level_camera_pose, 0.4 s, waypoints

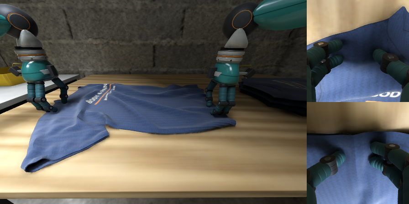R 206 182 304, -1 100 -1, 1 -1 -100, 33, tips 0 -26 145, 12 25 146, -12 24 146. L -347 180 324, 0 100 0, 0 0 100, 41, tips 0 30 145, 12 -29 147, -12 -29 147. Base. Head 0 28. Camera 199, 0 47 88, 100 0 0
R552545326499600499501499400033t500500500i500500500m500500500 L413545331500600500500500600041t500500500i500500500m500500500 B500500500 E500500

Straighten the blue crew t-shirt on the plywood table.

R552546326499600499501499400033t500502500i500499500m500498500 L413547331500600500500500600040t500497500i500502500m500502500
